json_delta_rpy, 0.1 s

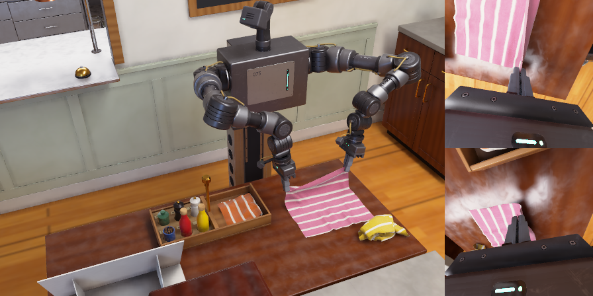R 479 -84 96, 12 10 -99, -99 1 -12, 2. L 461 197 99, 12 -23 -97, -99 0 -12, 2. Base. Camera 1726 -731 1272, -78 25 -57, 33 94 -4

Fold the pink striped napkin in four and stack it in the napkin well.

{"right": {"position": {"x": -7.9, "y": 0.1, "z": -8.0}, "rotation": {"roll": 0.1, "pitch": -0.2, "yaw": 0.0}, "grip": 0.04}, "left": {"position": {"x": -8.2, "y": 0.0, "z": -8.4}, "grip": 0.04}}
